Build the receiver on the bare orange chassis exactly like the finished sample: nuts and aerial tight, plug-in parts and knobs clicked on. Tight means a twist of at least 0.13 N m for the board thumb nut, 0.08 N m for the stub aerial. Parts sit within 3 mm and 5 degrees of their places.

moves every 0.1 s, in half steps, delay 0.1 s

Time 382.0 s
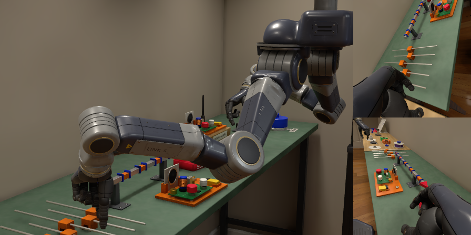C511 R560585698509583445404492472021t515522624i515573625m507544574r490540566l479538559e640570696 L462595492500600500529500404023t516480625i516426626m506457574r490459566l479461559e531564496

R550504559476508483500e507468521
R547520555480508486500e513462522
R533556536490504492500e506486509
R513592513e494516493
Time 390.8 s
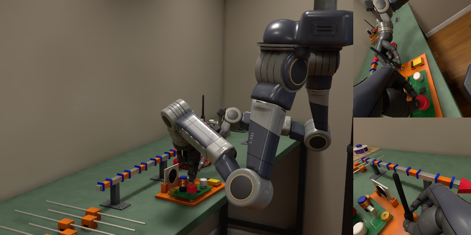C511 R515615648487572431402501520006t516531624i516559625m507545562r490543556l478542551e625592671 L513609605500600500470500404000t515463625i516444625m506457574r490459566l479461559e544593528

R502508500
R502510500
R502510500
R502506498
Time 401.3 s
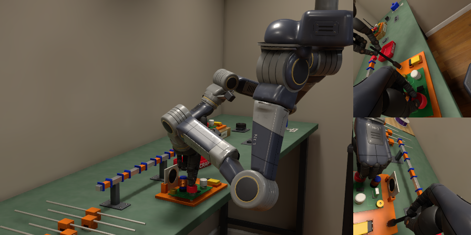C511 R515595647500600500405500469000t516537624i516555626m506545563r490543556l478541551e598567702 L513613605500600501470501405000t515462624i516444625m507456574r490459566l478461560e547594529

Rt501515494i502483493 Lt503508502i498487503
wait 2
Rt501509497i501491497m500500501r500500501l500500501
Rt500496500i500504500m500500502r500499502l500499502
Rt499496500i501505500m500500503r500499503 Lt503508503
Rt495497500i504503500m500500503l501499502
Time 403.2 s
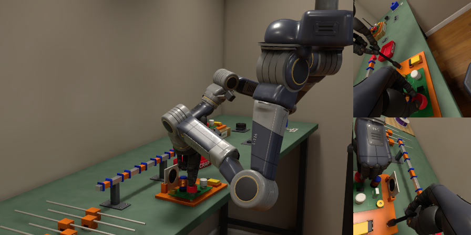C511 R515594647500600500405500469000t510539624i521553625m506545569r491542562l479540556e598567702 L513613605499600500470500404000t515464624i516442626m507456574r490459566l478461560e547593529

Rt512517493i499484493 Li500504499
Rt511518493
Li501505499
Rt503499500i496502500 Li501505499
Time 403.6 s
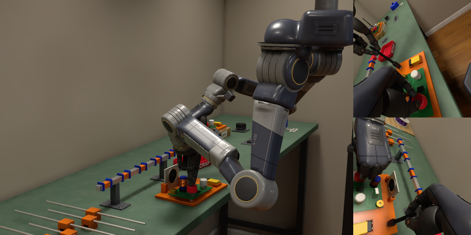C511 R515594648500600500405500469000t514538624i522554626m506545570r491542562l479540556e598567702 L513613605499600500470500405000t515464624i516442626m507456574r490459566l478461560e547593529

Rt502495500i494505500 Lt504505502i501505499
Rt502495500i495505500 Li501505499
Rt498497500i500503500 Lt503504502
Rt493500500i505500500 Lt503504502i501506499
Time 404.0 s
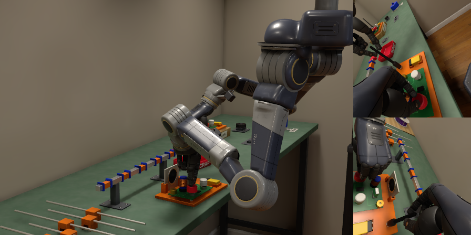C511 R515595648500600500405500469004t516533624i516559626m506545570r491542562l479540556e598567702 L513612605499600500470500404000t515464624i516442626m507456574r490459566l478461560e547593529

Rt490503500i508497500 Lt503503501i501506498
Rt491505500i508495500 Lt503503501
Rt498507500i503493499r500500501l500500501
Rt507512498i498489496
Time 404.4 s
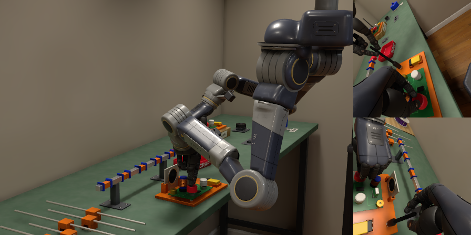C511 R515595648500600500405500469000t505537624i525554626m506545570r491542562l479540556e598567702 L513612606499600500470500404000t515464625i516443626m507456574r490459566l478461560e547593529

Rt513515496i494484494 Lt503502501
Rt515510498i495488496 Li501507497
Rt514509497i497489496
Rt514511497i499490496 Lt503501501
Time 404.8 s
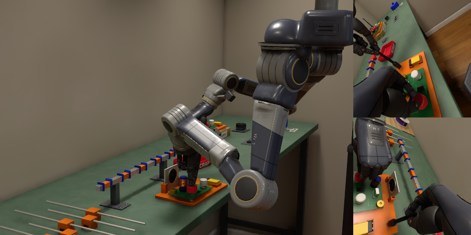C511 R515594647500600500405500469000t510539625i520553626m506545570r491542562l478540557e598567702 L513612605499600500470500405000t515464625i516443625m507456574r490459566l478461560e547593529

Rt513513495i499488495
Rt512515494i498486493 Li499497501
Rt512516493i499485493 Li499496502
Rt511518493i500484493 Li499496502
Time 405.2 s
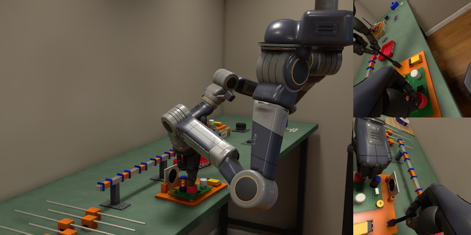C511 R515595647500600500405500469000t512537624i517554626m506545570r491542562l478540557e598567702 L512613605499600500470500404000t515461624i516446624m507456574r490459566l478461560e547593529

Ri502483493
Rt508519492 Li499497501
Rt502500499i500501500 Lt502504502
Rt502497500i500503500 Li499496501
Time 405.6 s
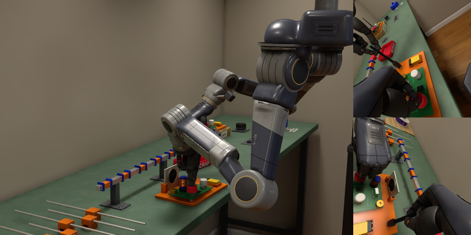C511 R515595648500600500405500469000t515537624i516555626m506545570r491542562l478540557e598567702 L512613605499600500470500404000t515462624i516446625m507456574r490459566l478461560e547593529

Rt502495500i499505500
Rt500497500i501503500 Lt502505501
Rt494499500i504501500 Li500497501
Rt491502500i508498500
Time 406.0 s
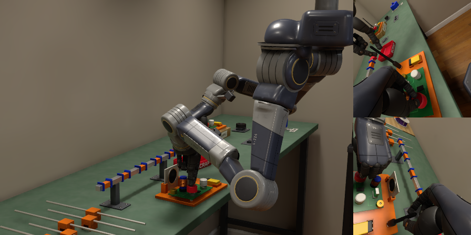C511 R515595647500600500405500469004t515533624i517559626m506545570r491542562l478540557e598567702 L512612605499600500470500404000t515462625i516445625m507456574r490459566l478461560e547593529

Rt490505500i509496500 Lt502505501
Rt495506499i505494499 Li499496501
Rt503510499i499491498 Li499495501
Rt511514497i495485495
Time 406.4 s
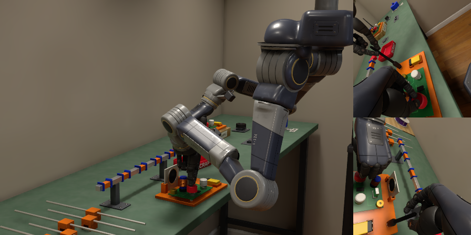C511 R515595647500600500405500469000t507539624i525553625m506545570r491542562l478540557e598567702 L513613605499600501470500404000t515463624i516445625m507456574r490459566l478461560e547593529

Rt513515496i495484494 Li499494501
Rt514509497i496489496
Rt514510497
Rt513511496i496488494 Li499494502
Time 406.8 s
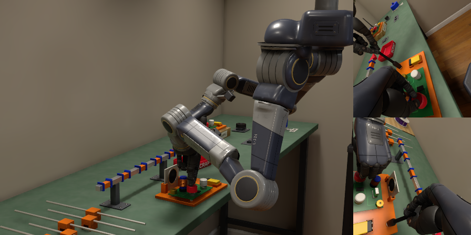C511 R515594647500600500405500469000t510539624i522552626m506545570r491542562l478540557e598567702 L512613605499600500470500404000t515462624i516444625m507456574r490459566l478461560e547593529

R500502500t513514495 Lt501505502
Rt512516494
Rt511517493i498485493
Rt511517493i498484493
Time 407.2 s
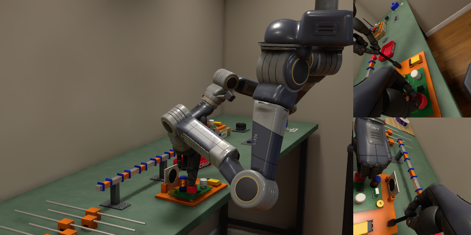C511 R515595647500600500405500469000t511539624i521553626m506545570r491542562l478540557e598567702 L513612605499600501470500404000t515462624i516444625m507456574r490459566l478461560e547593529

Rt511518493
Lt501506502i499493502
Rt504498500i499502500 Lt501507501
Rt504495500i499505500
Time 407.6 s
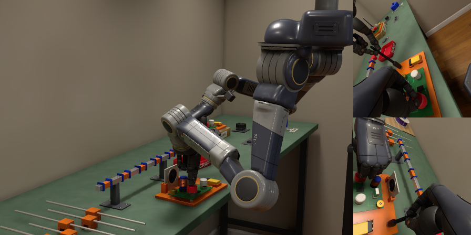C511 R515595647500600500405500469000t513537624i517555626m506545570r491542562l478540557e598567702 L513612605500600501470500404000t515462624i516445625m507456574r490459566l478461560e547593529

Rt502495500
Rt498497500i503503500
Rt493501500i507500500 Li498491502
Rt490504500i509497500 Lt501505502
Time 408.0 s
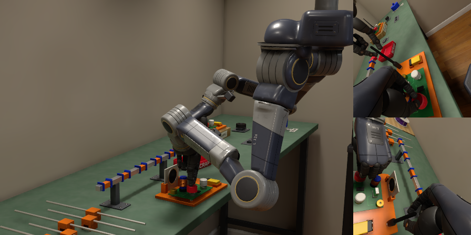C511 R515595648500600500405500469004t513533624i519559626m506545570r491542562l478540557e598567702 L513613605500600501470501404000t515463624i516446625m507456574r490459566l478461560e547594529

Rt493506499i507495499 Li498490502
Rt499508499i501492498
Rt508512498i496487497 Lt501505502i498490502
Rt513515497i495484495
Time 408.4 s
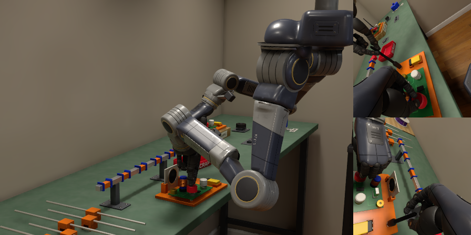C511 R515595647500600500405500469000t508540624i524552625m506545570r491542562l478540557e598567702 L513613605500600501471501404000t515462624i516445625m507456574r490459566l478461560e547594529

Rt515510498i496489496
Li498490503
Rt513511496i496489494
Rt513513495 Li498490502
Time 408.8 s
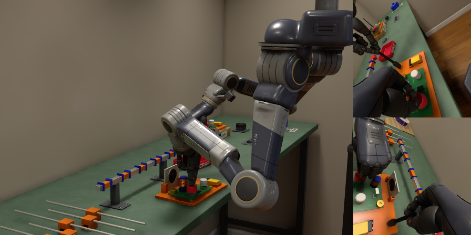C511 R515594647500600500405500469000t510539625i521552626m506545570r491542562l478540557e598567702 L513612605500600501470501404000t515462625i516445626m507456574r490459566l478461560e547594529

Rt512515494i498486494 Li498488502
Rt512516493
Rt512517493i499484493
Rt511518493 Lt501507501
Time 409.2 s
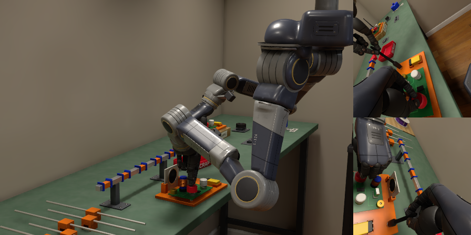C511 R515595647500600500405500469000t510538624i519553626m506545570r491542562l478540557e598567702 L513612605500600501471501404000t515462624i516444625m507456574r490459566l478461560e547594529

Li498488502
Rt506499500i498502500
Rt506496500i498505500
Rt506495500i499506500
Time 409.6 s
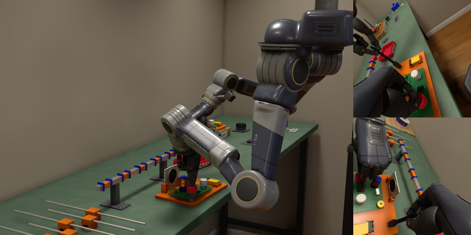C511 R515595647500600500405500469000t514535624i516556626m506545570r491542562l478540557e598567702 L513613605500600501470501404000t515463624i516444625m507456574r490459566l478461560e547594529

Rt500497500i501504500 Lt501506502
Rt494499500i505501500 Li498487503
Rt490503500i508498500
Rt491505500i509495500
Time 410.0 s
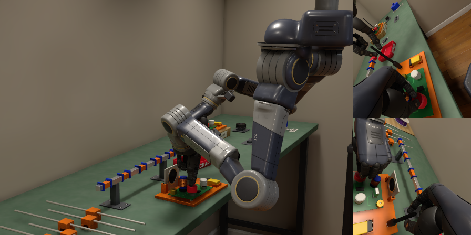C511 R515595648500600500405500469004t510533624i521559626m506545570r491542562l478540557e598567702 L513613605500600501470501404000t515462624i516444625m507456574r490459566l478461560e547594529

Rt496507499i504494499
Rt505511498i498489497
Rt512515497i495484495 Li498486503
Rt513515496i495484494 Lt501506502
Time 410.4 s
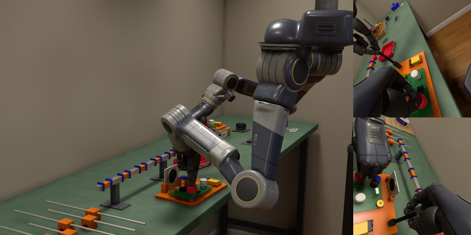C511 R515595647500600501405500469000t508541623i524551625m506545570r491542562l478540557e598567702 L513613605500600501470501404000t515462624i516445625m507456574r490459566l478461560e547594529

Rt514509498i496490496
Rt514510497i497490495
Rt515512496i499489495
Rt514514495i499488495 Li498486503
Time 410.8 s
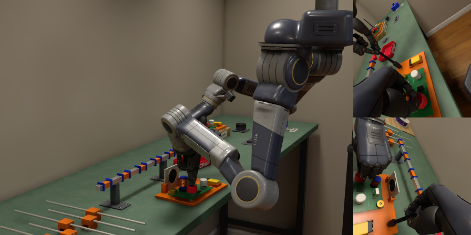C511 R515595647500600500405500469000t509539624i521552626m506545570r491542562l478540557e598567702 L513612605500600501470501404000t515462624i516444625m507456574r490459566l478461560e547594529

Rt513515494i498486494
Rt513516493i499484493 Li498485503
Rt512517493
hold
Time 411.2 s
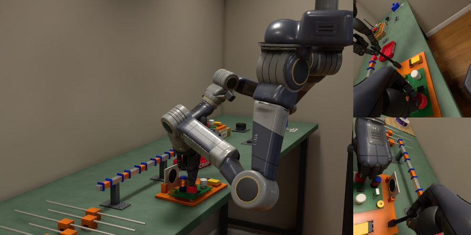C511 R515595647500600500405500469000t512537624i516554626m506545570r491542562l478540557e598567702 L513612605500600501470501404000t515462624i516445626m507456574r490459566l478461560e547594529

Rt510520492
Rt504498500i500503500
Rt503495500i499505500 Li498484502
Rt501495500i500505500
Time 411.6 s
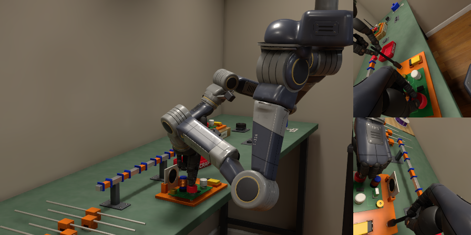C511 R515595647500600500405500469001t515535624i516557626m506545570r491542562l478540557e598567702 L513612605500600501470501404000t515462624i516445625m507456574r490459566l478461560e547594529

Rt496498500i503502500 Lt501507502
Rt492501500i508499500
Rt490505500i509496500 Li498486503
Rt493506500i506495500 Li498487503
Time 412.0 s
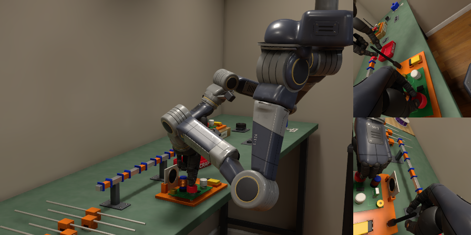C511 R515595647500600501405500469002t509534624i523558626m506545570r491542562l478540557e598567702 L512613605500600501470501404000t515462624i516442625m507456574r490459566l478461560e547594529

Rt501509499i500492498 Lt501508502
Rt510513497i496486495
Rt514515496i495483494
Rt514509498i496489497 Li498487503
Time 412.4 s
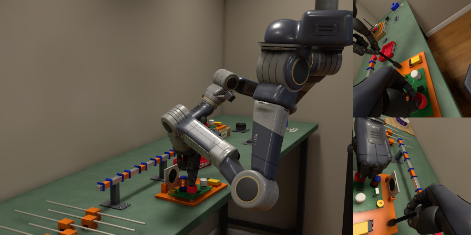C511 R515595648500600501405500469000t509541624i524550625m506545570r491542562l478540557e598567702 L513612605500600501470501404000t515462624i516443625m507456574r490459566l478461560e547594529

Rt514510497i496489495
Rt513511496i496488494
Rt513513495i497487494
Rt512515494i497486493
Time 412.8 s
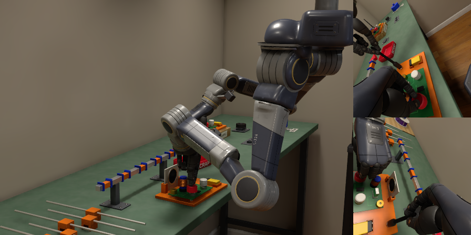C511 R515595648500600500405500469000t511539624i523551625m506545570r491542562l478540557e598567702 L513612605500600501470501404000t515463625i516444626m507456574r490459566l478461560e547594529

Rt512516494i497485493
Rt511518493
Ri502484493
Rt510520492i502483493 Li497485502
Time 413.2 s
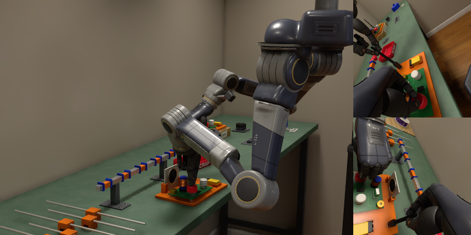C511 R515595647500600500405500469000t512538624i519553626m506545570r491542562l478540557e598567702 L513612605500600502470502404000t515463624i516444626m507456574r490459566l478461560e547594529

Rt504499500i497502500 Li498485501
Rt504495500i493506500
Rt503494500i493507500
Rt499496499i500503499 Li500501500
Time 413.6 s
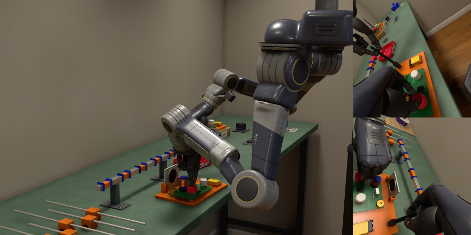C511 R515595647500600500405500469002t516534624i516558626m506545570r491542562l478540557e598567702 L513613605500600501470501404004t515463624i514431627m507456574r490459566l478461560e547594529

Rt493500500i505500500 Li502511499
Rt490503500i508497500 Li502512499
Rt491505500i508496500 Li501508499
Rt498507500i503493499 Lt502506501
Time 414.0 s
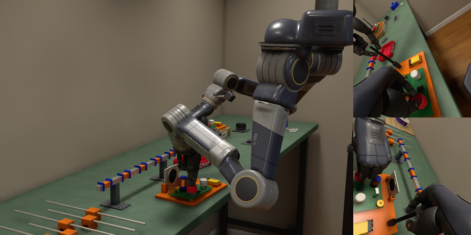C511 R515595648500600500405500469000t507535624i524556626m506545570r491542562l478540557e598567702 L513613605499600500470500404000t515463624i516441626m507456574r490459566l478461560e547593529

Rt507512498i498489497 Li500503499
Rt513515496i495484494 Lt502505501i500503499
Rt515510498i496488496 Li500503499
Ri495489496 Lt502503502i500504499
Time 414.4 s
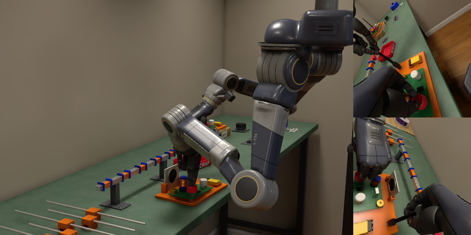C511 R515595648500600500405500469000t510541624i524551625m506545570r491542562l478540557e598567702 L513613605499600500470500405000t515464624i516442626m507456574r490459566l478461560e547594529

Rt512510497i495488495 Lt503503502
Rt512512495 Lt503502502
Rt512515494i499486494
Rt511517493i499485493 Li501506498
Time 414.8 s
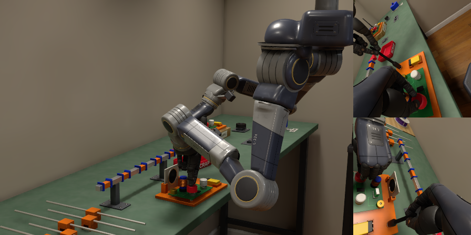C511 R515595647500600500405500469000t512538625i520553626m506545570r491542562l478540557e598567702 L513613605499600500470500405000t515463624i516441626m507456574r490459566l478461560e547593529

Ri500484493 Lt503503501
Rt508519492
Li501507498
Rt493492502i496503500 Lt503502501
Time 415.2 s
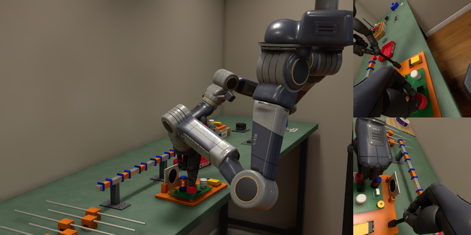C511 R515595647500600500405500469000t524545622i521552626m506545570r491542562l478540557e598567702 L513613605499600501470500405000t515463624i516441626m507456574r490459566l478461560e547593529

Rt492490502i495505500 Li501508498
Rt492488502i495507500 Lt504501501
Rt494492501i500504500
Rt493497500i504502500 Li501508497
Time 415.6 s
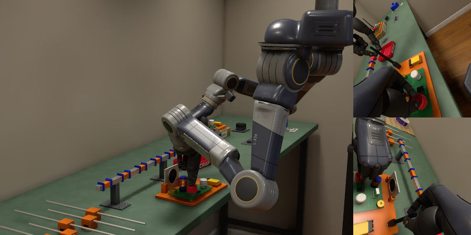C511 R515595648500600500405500469003t516534624i516559626m506545570r491542562l478540557e598567702 L513612605499600501470500405000t515464624i516442626m507456574r490459566l478461560e547593529

Rt491502500i508498500 Li501508497
Rt490504500i509496500 Lt504500501
Rt494506500i505494500
Rt503510499i499491498 Li501504499
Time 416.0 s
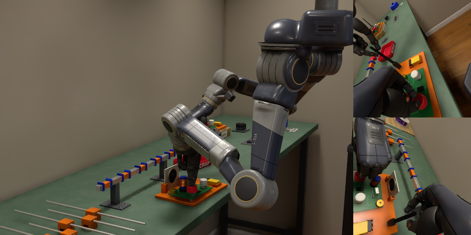C511 R515595648500600500405500469000t506536624i526556626m506545570r491542562l478540557e598567702 L512613605499600500470500404000t515462624i517449624m507456574r490459566l478461560e547593529

Rt511514497i495485495 Li499497501
Rt514515496i495483494 Lt503502501i499496502
Rt514510497i496490496 Li499496501
Ri496489495 Lt503503501
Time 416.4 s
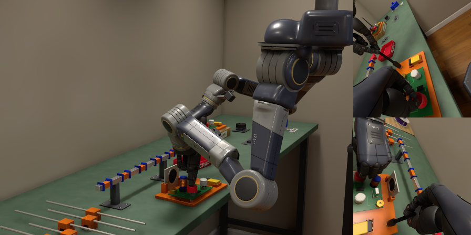C511 R515595648500600501405500470000t510541624i524547625m506545570r491542562l478540557e598567702 L512613605499600500470500404000t515462624i516446625m507456574r490459566l478461560e547593529

Rt512511496i495490494 Li500497501
Rt513514495i497490494 Li500497501
Rt513516494i498490494 Li499497501
Lt502504501i499496501
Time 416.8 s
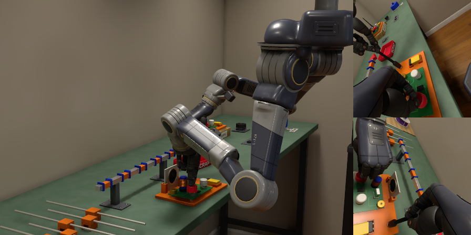C511 R516595646500600500405500469000t512538625i518549625m506545570r491542562l478540557e598567702 L512613605499600501470500404000t516461624i516446625m507456574r490459566l478461560e547593529

Rt510518493i502489495
Rt504516493 Lt502505501i499495501
Ri501487495
Rt498496500i497506501 Lt502505502
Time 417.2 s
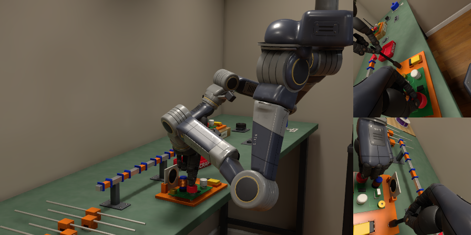C511 R516595646500600500405500469000t519540624i518550625m506545570r491542562l478540557e598567702 L512613605499600501471500404000t515462624i516446625m507456574r490459566l478461560e547594529

Rt498492500i497509501 Li499494502
Rt498493500 Li499494502
Rt495495500i502506500 Lt502506502i499494502
Rt492500500i507500500 Li499493502
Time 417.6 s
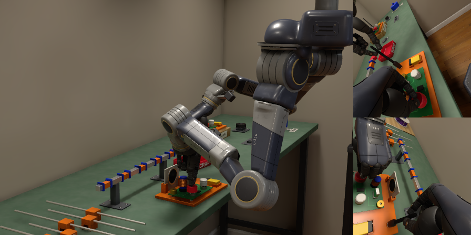C511 R515595647500600500405500469003t516533624i516558626m506545570r491542562l478540557e598567702 L512613605500600500470500404000t515461624i516445625m507456574r490459566l478461560e547593529

Rt490504500i509497500 Lt502506502
Rt492506500i507495500 Lt502506502i499492502
Rt499508500i501493499
Rt508512498i497488496 Lt502507502
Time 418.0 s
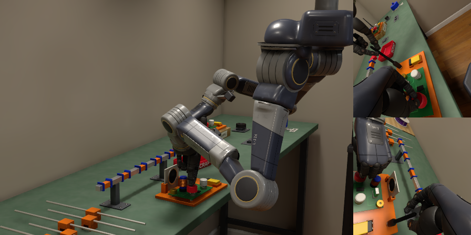C511 R515595647500600500405500469000t506538624i525554625m506545570r491542562l478540557e598567702 L512612605499600500470500404000t515461624i516445625m507456574r490459566l478461560e547593529

Rt513515496i495484494 Li499491502
Rt515510498i496489497 Li498491502
Rt514509497i496489496 Lt501508502
Rt513511497
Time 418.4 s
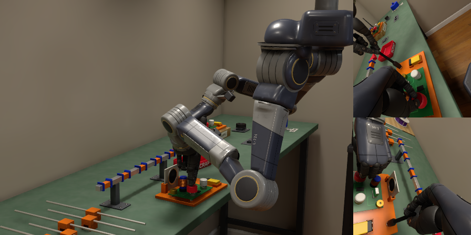C511 R515594647500600500405500469000t510539624i522552626m506545570r491542562l478540557e598567702 L513612605499600500470500404000t515462624i516445625m507456574r490459566l478461560e547593529

Rt513513495i498487494
Rt512515494 Li498491502
Rt512517493i498485493
Ri498484492 Li498490502
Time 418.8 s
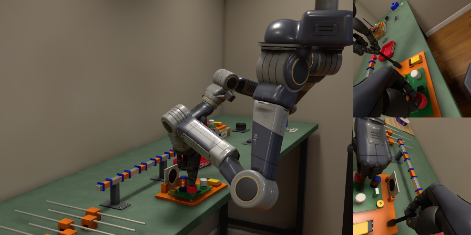C511 R515595647500600500405500469000t510539624i520552626m506545570r491542562l478540557e598567702 L513612605500600500470500404000t515462624i516445625m507456574r490459566l478461560e547593529

Rt511518493 Lt501509501
Ri503483493
Rt504500500i498502500 Lt501509502
Rt504496500i497505500
